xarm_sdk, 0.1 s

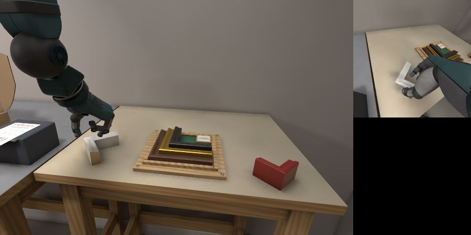R 467 47 70, 13 49 -86, 74 -63 -25, 23, tips 15 20 124, 15 74 125, 7 43 74. Camera 98 -302 296, 89 28 -36, 31 -95 2
arm.set_servo_cartesian([467.3, 46.6, 70.2, -163.9, -26.1, 42.4])
arm.set_gripper_position(206)
arm.move_thumb(14.7, 20.2, 124.3)
arm.move_index(15.1, 73.6, 125.5)
arm.move_middle(6.5, 43.3, 74.1)

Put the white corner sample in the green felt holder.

arm.set_servo_cartesian([467.6, 47.7, 57.2, -163.9, -26.1, 42.5])
arm.set_gripper_position(205)
arm.move_thumb(14.9, 20.6, 124.3)
arm.move_index(15.0, 74.0, 125.5)
arm.move_middle(6.5, 43.2, 74.1)
